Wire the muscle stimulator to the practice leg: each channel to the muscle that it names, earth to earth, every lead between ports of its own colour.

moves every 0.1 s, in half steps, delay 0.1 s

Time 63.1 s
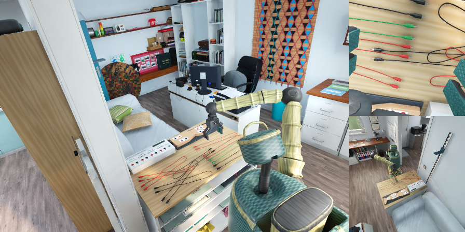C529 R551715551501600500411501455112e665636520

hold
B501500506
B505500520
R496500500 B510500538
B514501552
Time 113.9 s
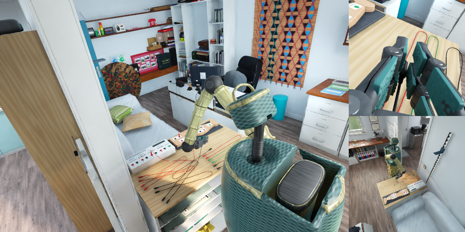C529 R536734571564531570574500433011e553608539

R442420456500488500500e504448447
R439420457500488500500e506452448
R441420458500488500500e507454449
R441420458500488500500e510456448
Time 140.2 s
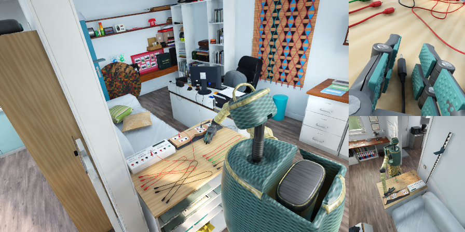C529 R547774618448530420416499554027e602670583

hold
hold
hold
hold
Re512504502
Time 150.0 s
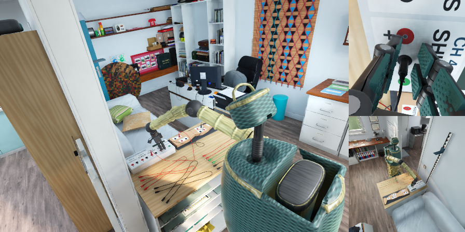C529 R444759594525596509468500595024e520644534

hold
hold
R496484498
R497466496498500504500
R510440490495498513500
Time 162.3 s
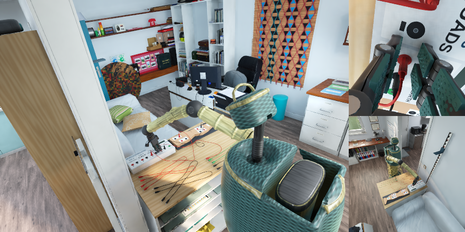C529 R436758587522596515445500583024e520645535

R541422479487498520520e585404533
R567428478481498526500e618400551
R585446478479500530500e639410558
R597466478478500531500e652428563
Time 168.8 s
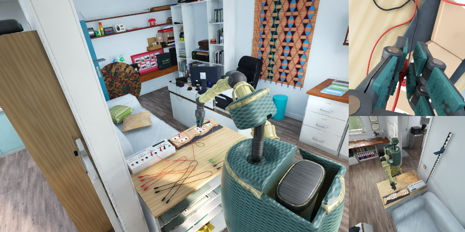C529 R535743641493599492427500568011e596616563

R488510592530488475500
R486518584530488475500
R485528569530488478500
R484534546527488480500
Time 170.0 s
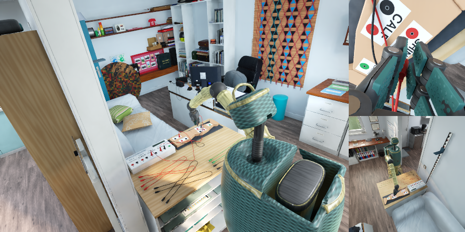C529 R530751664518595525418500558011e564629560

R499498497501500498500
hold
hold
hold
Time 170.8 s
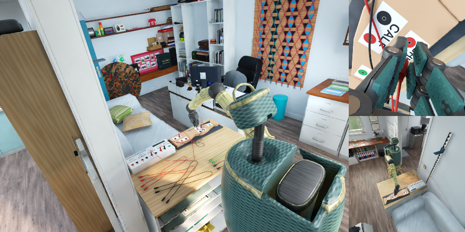C529 R527755661518595525419501558011e561629559

R500528500e500518509
R502516501e500510504
Re499504502
hold
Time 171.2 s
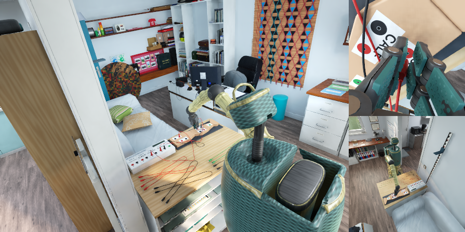C529 R527760661518595525418501558011e560633560

hold
hold
hold
R498500499
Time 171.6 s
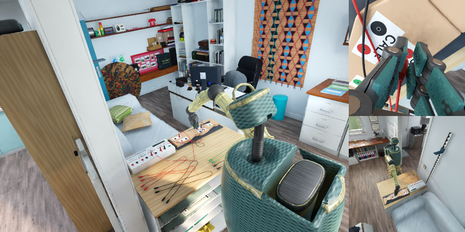C529 R527760661518595525418501558011e560633560

hold
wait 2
R498500499
R497502501
R499504502
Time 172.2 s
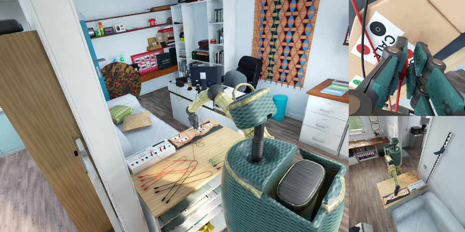C529 R527760661518595525418501558011e560633560

R501508503
R502510501499500502500
R500512500496500503500
hold
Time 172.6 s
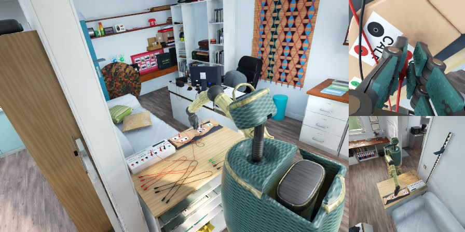C529 R527762662518595525418500558011e560634561

hold
hold
hold
R498524499
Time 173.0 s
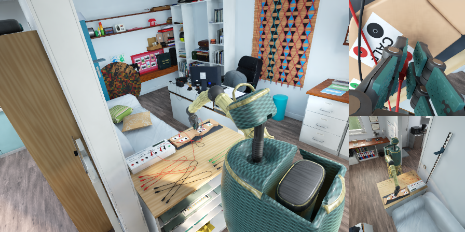C529 R527762662518595524419501558011e560635562

R498542499496500503500
R500542500
R502542501
R502534501
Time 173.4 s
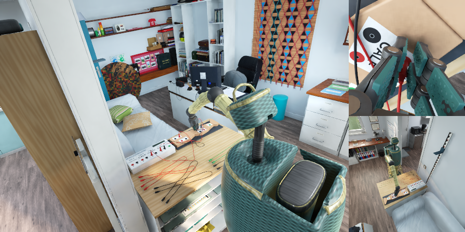C529 R527765662518595524419500558011e559638562

R500530500
R502516501
R502500501
R502496501
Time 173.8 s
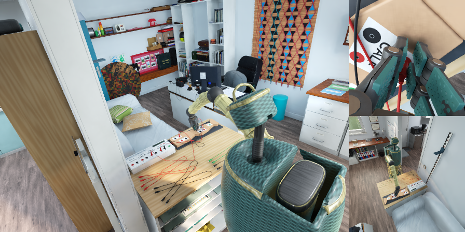C529 R527765662518596524419501558011e559637562

R500494500
hold
hold
R500494500500500500513
hold
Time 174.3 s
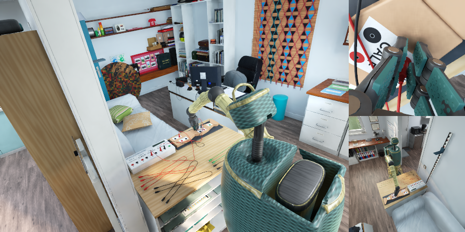C529 R527765662517596522419501558011e561637563

hold
hold
hold
hold
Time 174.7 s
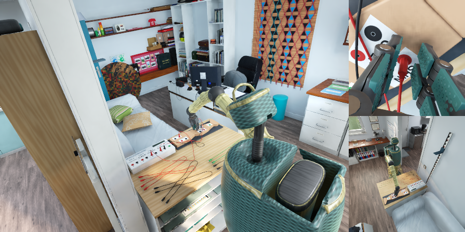C529 R527764662517596522419501558024e561637563

hold
hold
hold
R497482494
R495462484499500502500e516468493
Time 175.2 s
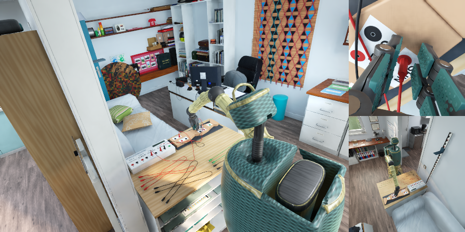C529 R527764662517596522419501558024e561637563

R494436465491502509500e541446493
R499422444481506514520e565434495
R503424429473508520500e581432494
R509438418470508522500e591440496
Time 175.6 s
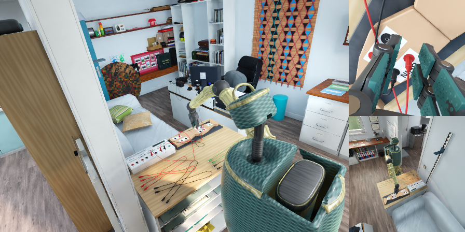C529 R526750653510599513420500560034e569626561

R511452410470508525500e598448499
R514462405470510525500e603456500
R517472402470510525500e605468503
R517480402470508525500e609480505
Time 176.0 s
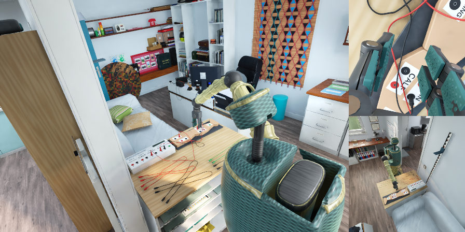C529 R529741634492599492424499566044e589614560

R517488402470508525500e611490506
R520496401470510525500e614502508
R522502402471510527500
R522506402473508528500
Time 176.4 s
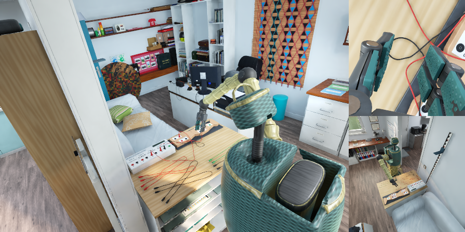C529 R533739613473593474429500571044e612610560

R522512402473508528500
R524518403473508528500
R525524404474508527500
R524530406476510528500e623578513
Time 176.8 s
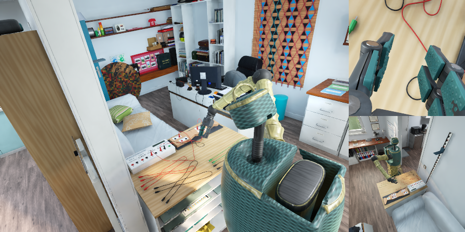C529 R538742592453579460434499575044e637617562

R523536408475510529500
R524542411475508529500
R524552415476508530500
R523558421476508530500
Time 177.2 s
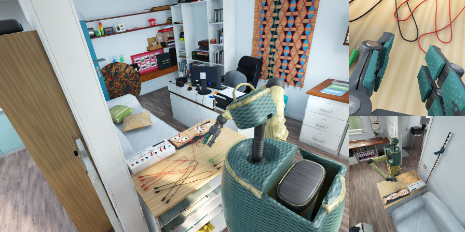C529 R543751573436560452439499580044e662635565

R521562436478508531500
R516562454479510530500e557620500
R512552475484508521500e526582503
R506536489491504513500
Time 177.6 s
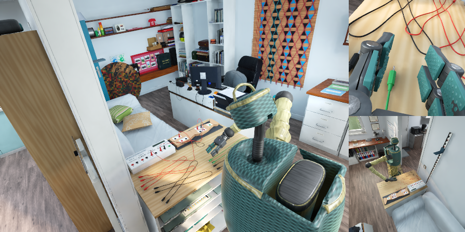C529 R546764560422536449445500584044e679662565

R502518496495502509500
hold
hold
hold
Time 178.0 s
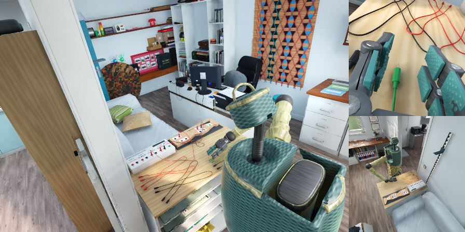C529 R547767560420531449446499584044e681670566

R497512494500494500480
R492522489500488500500
R493528492500490500500
R497528496
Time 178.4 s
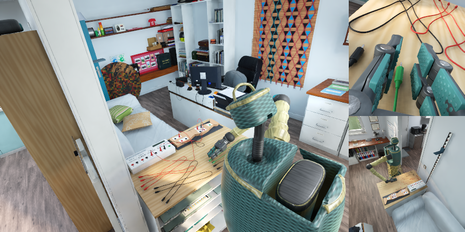C529 R546770559422530445442499581024e677670568

R501524498
R500516500
R498508499
hold
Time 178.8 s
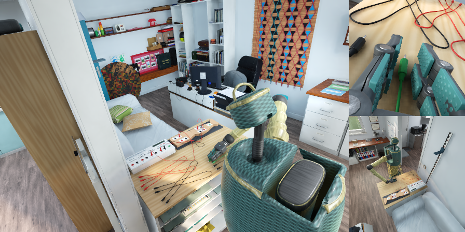C529 R546774559423530444441500581024e673671570

R498504499500500500476
hold
hold
hold
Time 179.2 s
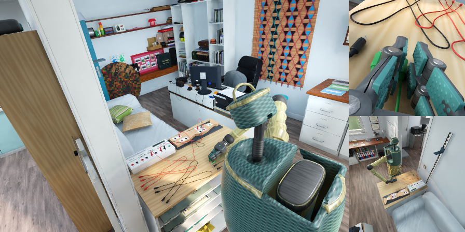C529 R546774558423530443441500581011e673671570

hold
hold
R498484504505502496500
R500464509509504491500
R504450523512504486500e531462476
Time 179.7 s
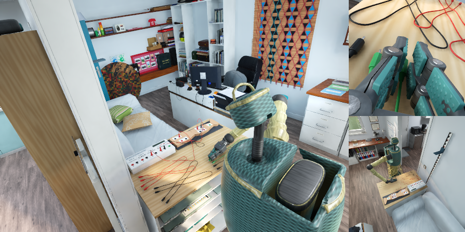C529 R546772559423532445442500581011e673670570

R506446535512504482500e535466474
R507446545513504480500e521454478
R509450558514504478500
R510454569515506476500
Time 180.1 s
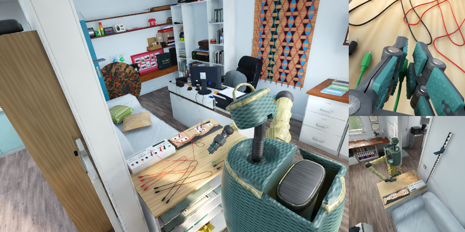C529 R548761568427547451444499583011e680662565

R512456582517506473500
R514458590517506468500
R517462598518508467500
R516468600520508468500e416398490
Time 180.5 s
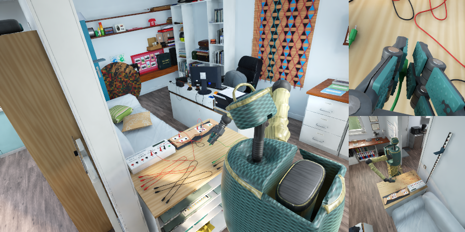C529 R551752586436567461448500586011e671640562

R515472602518508467500e408412493
R515476602518508467500e398420494
R514482603517508468500e391432495
R514484603516508468500e386444496
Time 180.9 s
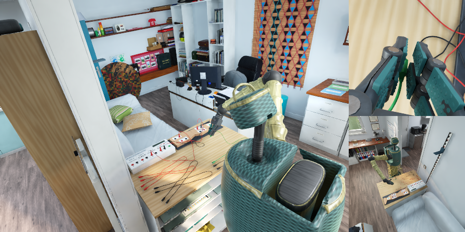C529 R555746608452584475453500588011e653621561

R515486604517508466500e382458499
R515488606517506466500
R513492605517506466500
R512496607517508466500
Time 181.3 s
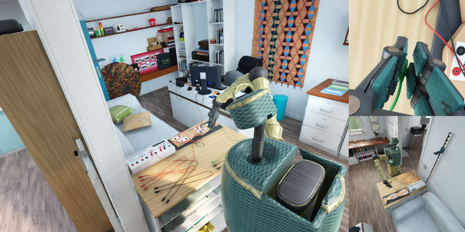C529 R559743631473595487458500591011e629612560

R512500607515508465500
R512502607515508465500e383532518
R511508609515508465500
R511514609515506465500
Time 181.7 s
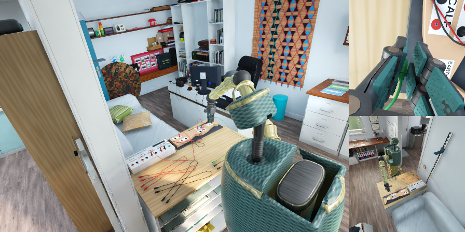C529 R562742655497600498464501593011e604615563

R504524600513506464500
R496534587512508466500
R490536560511506472500
R485534528509502480500
